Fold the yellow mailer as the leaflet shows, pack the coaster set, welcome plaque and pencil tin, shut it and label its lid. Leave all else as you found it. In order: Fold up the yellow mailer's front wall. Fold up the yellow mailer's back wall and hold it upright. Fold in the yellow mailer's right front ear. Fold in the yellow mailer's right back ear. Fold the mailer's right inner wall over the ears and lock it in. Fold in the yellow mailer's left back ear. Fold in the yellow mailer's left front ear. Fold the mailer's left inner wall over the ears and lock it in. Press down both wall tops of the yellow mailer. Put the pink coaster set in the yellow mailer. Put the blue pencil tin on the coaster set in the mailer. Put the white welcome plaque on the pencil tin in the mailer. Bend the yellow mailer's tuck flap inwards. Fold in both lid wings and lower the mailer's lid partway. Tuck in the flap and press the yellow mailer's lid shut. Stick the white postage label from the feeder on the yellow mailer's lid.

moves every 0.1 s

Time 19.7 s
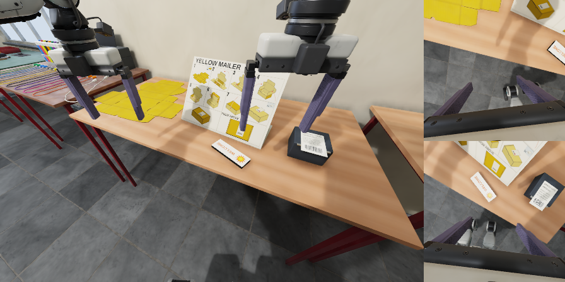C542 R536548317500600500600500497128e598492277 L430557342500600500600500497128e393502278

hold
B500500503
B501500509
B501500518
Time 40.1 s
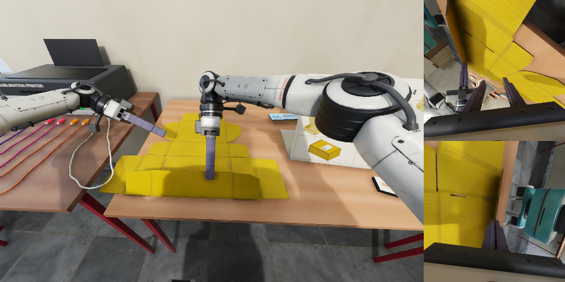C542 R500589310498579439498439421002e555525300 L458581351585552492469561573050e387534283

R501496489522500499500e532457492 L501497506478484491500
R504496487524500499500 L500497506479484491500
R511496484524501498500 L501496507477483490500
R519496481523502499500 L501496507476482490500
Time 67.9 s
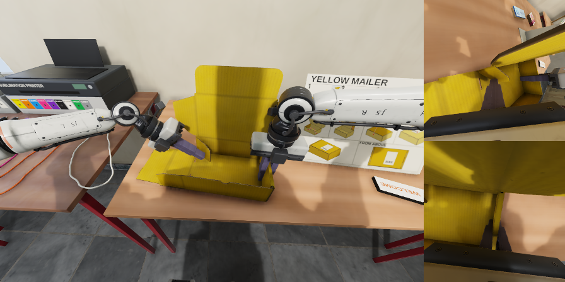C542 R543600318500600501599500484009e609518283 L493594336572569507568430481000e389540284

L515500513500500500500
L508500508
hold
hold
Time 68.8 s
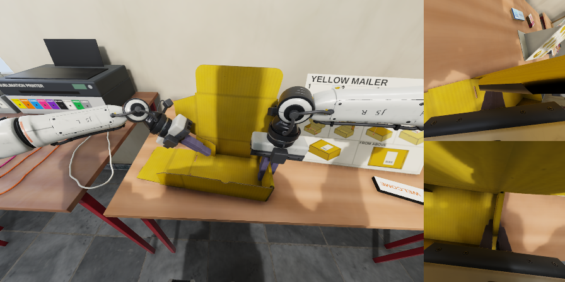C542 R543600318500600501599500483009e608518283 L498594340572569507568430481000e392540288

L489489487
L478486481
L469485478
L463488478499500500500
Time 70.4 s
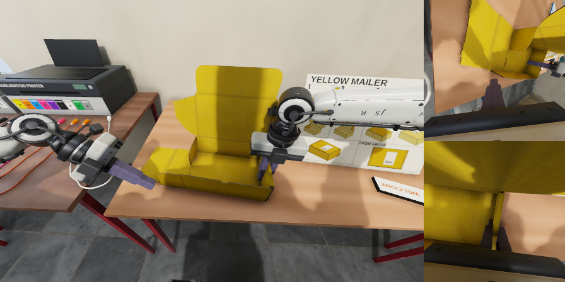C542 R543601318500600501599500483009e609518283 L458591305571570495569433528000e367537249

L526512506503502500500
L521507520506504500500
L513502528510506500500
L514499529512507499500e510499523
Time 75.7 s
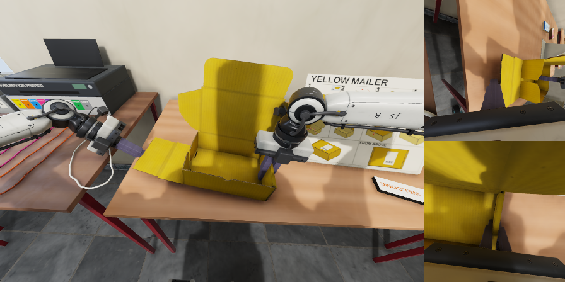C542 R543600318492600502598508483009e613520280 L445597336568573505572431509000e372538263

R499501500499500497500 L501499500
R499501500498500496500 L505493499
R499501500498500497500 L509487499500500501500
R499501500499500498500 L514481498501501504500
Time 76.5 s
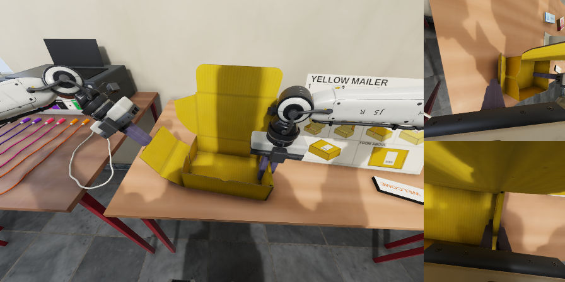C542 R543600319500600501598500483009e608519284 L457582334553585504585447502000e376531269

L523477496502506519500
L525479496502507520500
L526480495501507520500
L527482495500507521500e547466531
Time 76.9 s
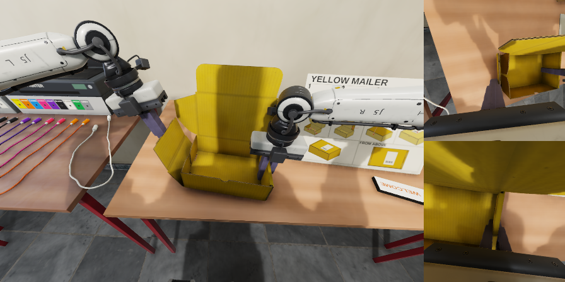C542 R543600319500600501599500483009e608518284 L466573332528596502596472493000e390519283

R500501499 L526484496500507521500
L522488496500507517500
L516493497500505512540
L508497499500502507540
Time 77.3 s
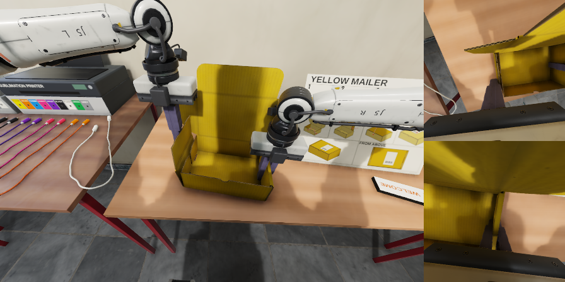C542 R543601318500600501599500483009e608519283 L477568330500600500599500483000e410509293

L502499500500501502540
L500500500500500499540
L500500500500500499540
L501500500500500500522
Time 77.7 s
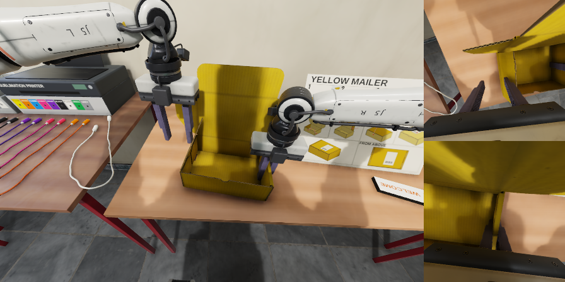C542 R543601318499600501599501483009e609519283 L476568330500600500599500483060e412508294

hold
hold
L502500500
L507503499
L513507498
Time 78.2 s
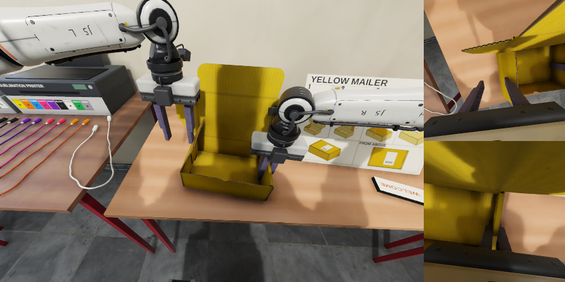C542 R543601319500600501598501483009e609519283 L477569330499600500599501483060e413508294

L517512497
L517517497
L515521497
L511523498
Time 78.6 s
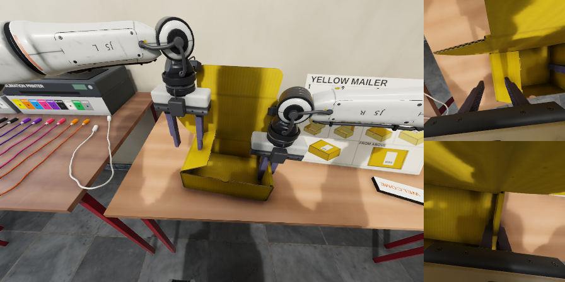C542 R543601318500600501598500483009e608519284 L484575329499600500599501483060e417511297

L506524499
L502525500500500499490e499508502
R499501500 L498525501
L495524501
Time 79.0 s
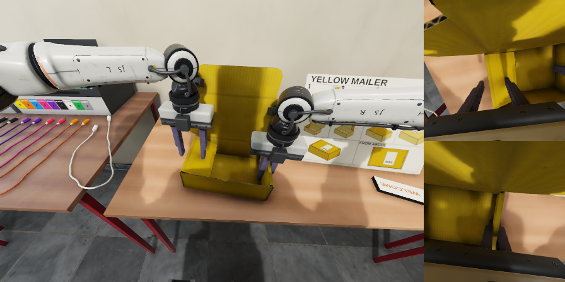C542 R543601319500600501598500483009e608519284 L485585329500600500599500483060e417514298

L495524501
L495524501
L497521500
L498517500
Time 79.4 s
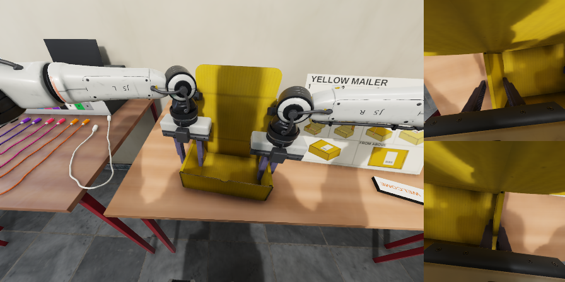C542 R543601319500600501599500483009e608519284 L484595329501600500599499483050e415519299

L497510501
L497503501500500501460
L498501501500500501460
L499500501500500500460
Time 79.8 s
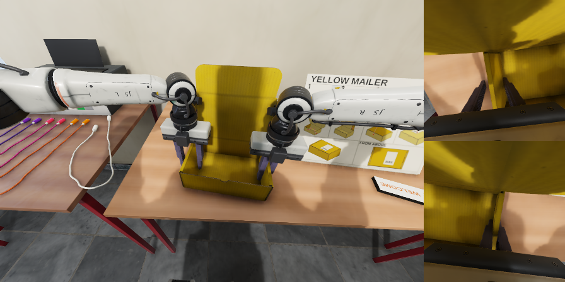C542 R543601319500600501599500483009e608519284 L483597329500600500599500483050e415520299

hold
L499500500500500500466
hold
hold
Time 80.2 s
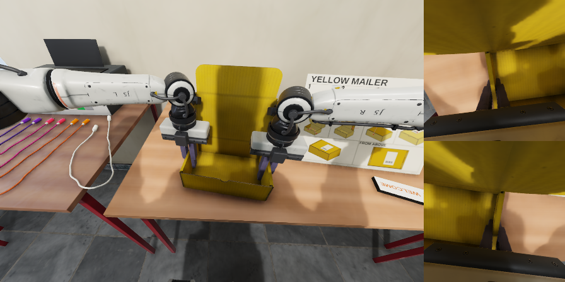C542 R543601319500600501599500483009e608519284 L483597329501600500599499483010e415520299

hold
L501501500
L501504500
L501507500500500500497
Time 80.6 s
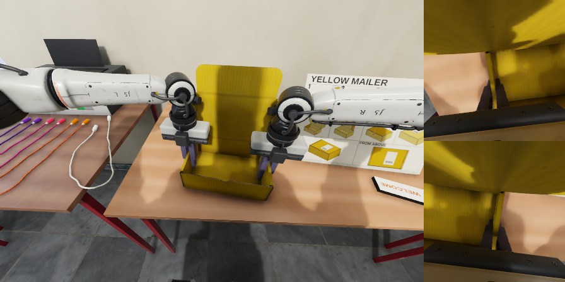C542 R543601319500600501599500483009e608519284 L483597329500600500599500483009e415520299

L501511500500500500507
L501515500
L500519500
L500520500
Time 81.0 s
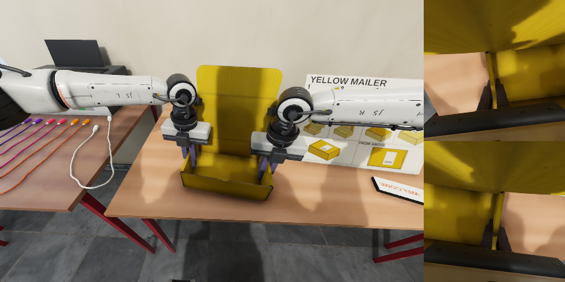C542 R543601319500600501598500482009e608519284 L483598330500600501598500483010e415521300

L500519500
hold
hold
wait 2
L500504499
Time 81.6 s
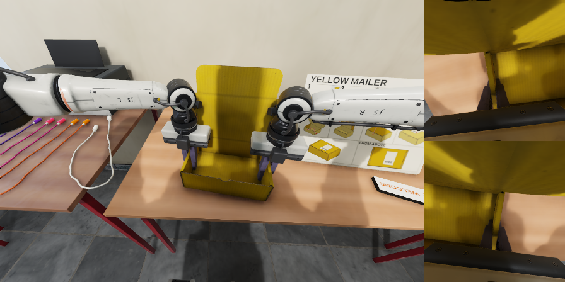C542 R543601319500600501598500483009e608519284 L483601330500600501599500483010e415522299

R499500502499498500500 L499500498499499500500
R499500508499492500500 L498499491499493500500
R498500515499485500500 L496499484499486500500
R497500518500483500500 L496500481500483500500e494492496
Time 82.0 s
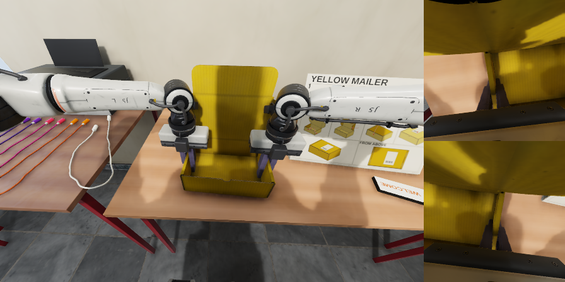C542 R543600322500600500600500495009e607519285 L482600326500600500600500495010e413521298

R495501519500483500500 L497500481500483500500
R494500519500482500500 L499500480500483500500
R493500519500482500500 L500500481500483500500
R492500518500483500500e486501509 L502500481500483500500
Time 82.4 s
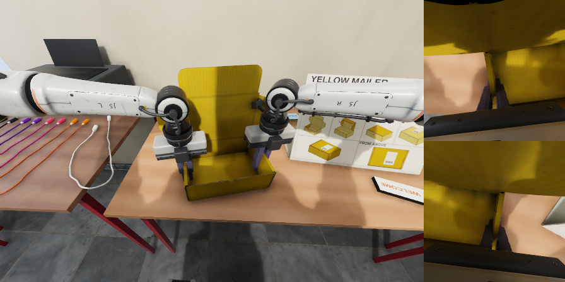C542 R541600330500600500598500522009e602521288 L481600317500600500598500522010e410519296

R490500518500483500500e483499510 L503500481500483500500
R489500517500482500500 L504500482500483500500
R488500517500483500500 L505500483500483500500
R486500516500483500500 L506500483500483500500
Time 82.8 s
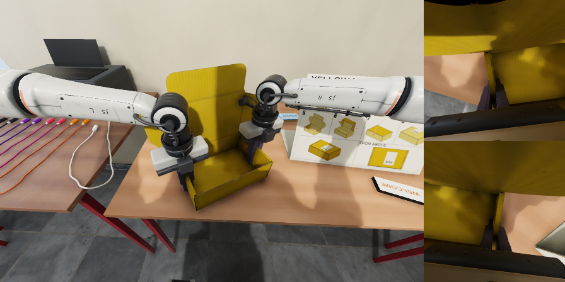C542 R537601338500600500588500548009e595522292 L482601309500600500588500548009e410517296

R486500515500484500517 L507500485500484500517
R491500509500490500500 L505500491499490500500
hold
hold
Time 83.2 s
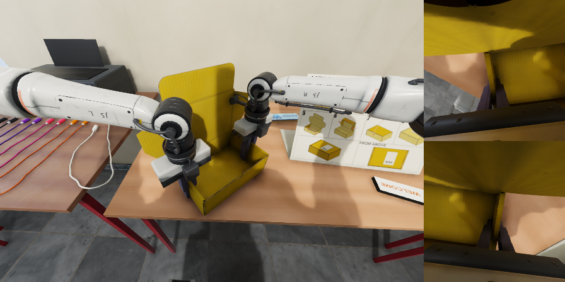C542 R533601342500600500579500561026e591523295 L484601305500600500579500561009e412516296

hold
hold
R500499500 L500498500
R500491500 L500491500
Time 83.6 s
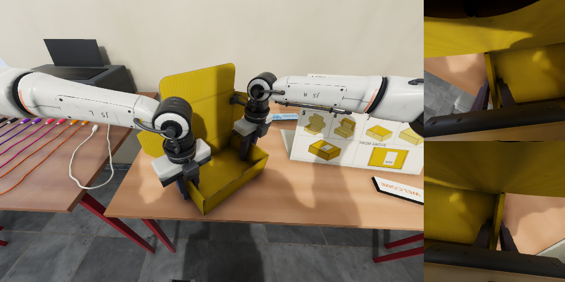C542 R533601342500600500579500561026e591523295 L484600305500600500579500561026e412516296

R500481500 L500482500
R500470500 L500470500
R500461500 L500461501e499480492
R500458500 L501458501e500479492
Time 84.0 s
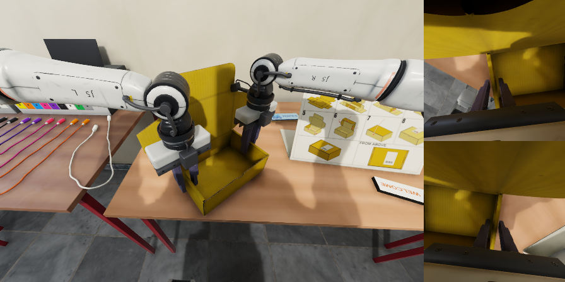C542 R533588342500600500580500561026e591517293 L484588305500600500579500561026e411510294

R497461498 L503461501e502482494
R491476493 L508476506
R486494489 L513494510
R490508493 L510509508
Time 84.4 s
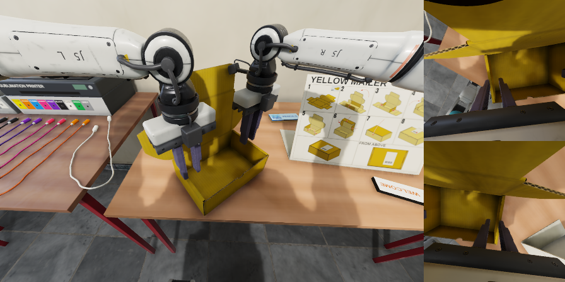C542 R529577339500600500579500561026e589512293 L488577307500600500579500561026e414505294

R497515498 L504516503
R500517500 L501516500
R500515500 L500515500
R500518500499500500500 L500517500500500500500
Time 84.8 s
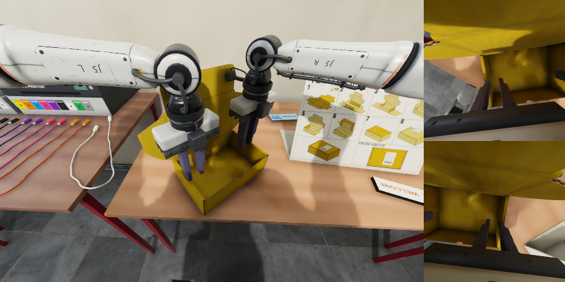C541 R528581339500600501579499561026e589514294 L489581309500600501579500561026e416508296

R501521500 L499521500
R501521501 L499521499
hold
hold
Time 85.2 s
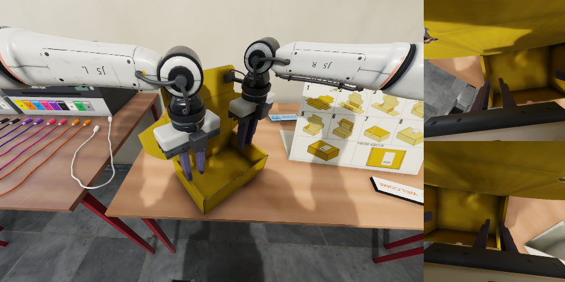C541 R528582340501600503579497561026e588515295 L489582310499600501579500561026e416508297

R501511500 L500512500
R501500499 L499501500
R502484494e503490495 L496485499
R504469486 L490470496e486486488
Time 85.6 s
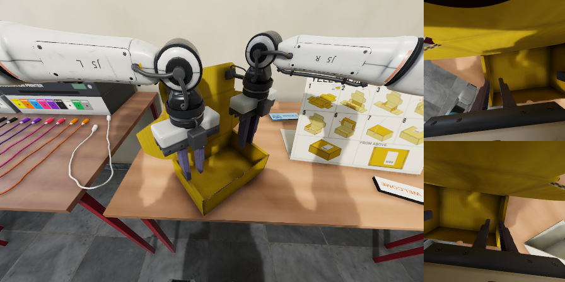C542 R529578337501600500579499561026e589512292 L488578308499600499579501561026e415506294

R509473470 L475473489e473487483
R514488456 L461487484
R516496450 L454496482
R516497449 L453497481
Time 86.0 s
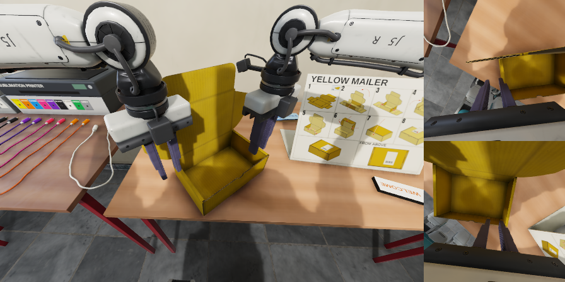C542 R534571320500600501579500561026e601507285 L473571302500600500579499561026e399505285

R516497449 L453497481
R517498449e526497476 L453497481e460511465
R517498450e524496475 L453497482e463512463
R516498452e522499477 L456498483e467516464
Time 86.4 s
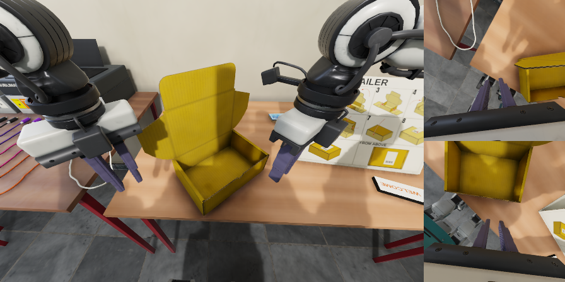C542 R542569298500600501579500561026e613506274 L452569293501600501579499561026e381510269

R512498461e516500482 L465498486
R508499473 L476499490
R505500486 L488500495
L496500499
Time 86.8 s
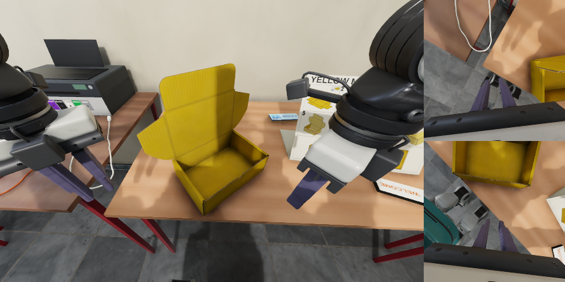C542 R546569286500600501579500561026e619507268 L442569289501600500579499561026e373516259

hold
hold
R500500500
R500497500 L500497500
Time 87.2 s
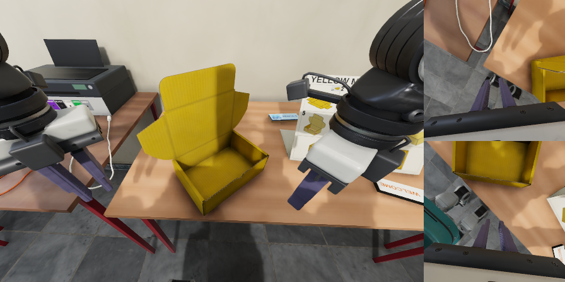C542 R546569285500600500579500561026e619507268 L441569289500600500579500561026e373516259

R500491500e499490500 L500491500e500491500
R500485500e499482500 L500485500e500483500
R500480500e499479500 L500481500e500479500
R500476500e499479500 L500477500e500478500
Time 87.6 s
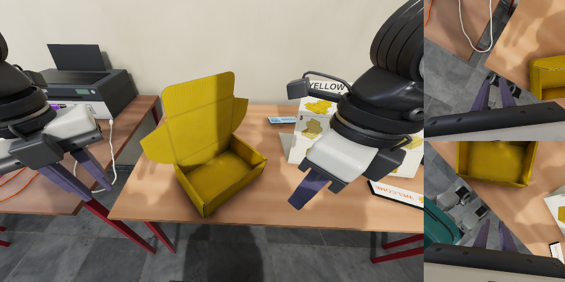C542 R546568285500600500579500561026e619506268 L441568289500600500579500561026e373516259

R500474500e499478500 L500474500e501478500
R500478500e499479500 L500477500e500479500
R500481500e499480500 L500481500e500480500
R500481500e499480500 L500481500e500480500
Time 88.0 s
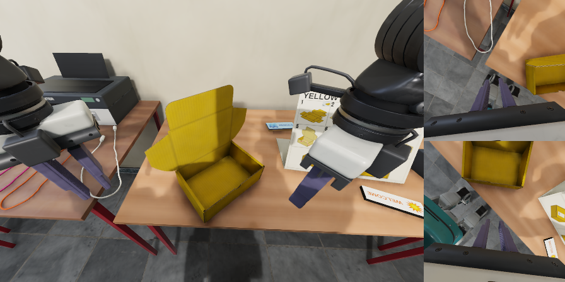C542 R546567285500600500579500561026e619506268 L441567289500600500579500561026e374515259

R500480500e500480500 L500480500e500480500
R500480500e500480501 L500480500e500480500
R500479500e500479501 L500479500e500479500
R500478500e500478500 L500479500e500478500
